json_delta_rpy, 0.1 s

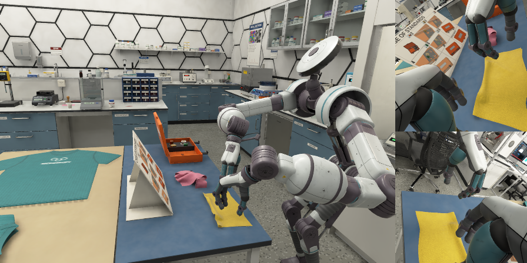R 641 311 923, 0 0 -100, 56 83 0, 49, tips 21 23 153, 33 93 155, 9 92 155. L 681 511 915, 1 0 -100, -70 71 -1, 49, tips 22 -24 154, 34 -93 155, 10 -93 155. Base. Camera 903 1322 1445, -10 -95 -28, -99 10 3

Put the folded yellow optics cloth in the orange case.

{"right": {"position": {"x": -0.5, "y": 0.1, "z": 0.3}}, "left": {"position": {"x": 0.2, "y": 0.5, "z": -0.1}}}
